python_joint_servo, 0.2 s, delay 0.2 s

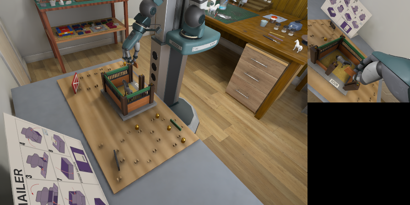R joints 85 6 134 8 2, 110 -420 181, 1 9 -100, 6 -99 -9, 0, tips 15 40 124, 23 54 126, 7 55 125. Torso joints 607. Base. Camera 779 -786 653, -56 43 -70, 56 83 6
arm.servo_j([1.490, 0.098, 2.344, 0.140, 0.027])
arm.gripper.move(0.000)
arm.move_thumb(0.015, 0.040, 0.124)
arm.move_index(0.023, 0.054, 0.126)
arm.move_middle(0.007, 0.055, 0.125)
torso.move(0.607)
base.move(0.000, 0.000, 0.000)

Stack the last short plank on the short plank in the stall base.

arm.servo_j([1.491, 0.098, 2.343, 0.140, 0.026])
arm.move_thumb(0.018, 0.059, 0.117)
arm.move_index(0.021, 0.043, 0.121)
arm.move_middle(0.006, 0.045, 0.120)
base.move(0.097, 0.000, 0.000)
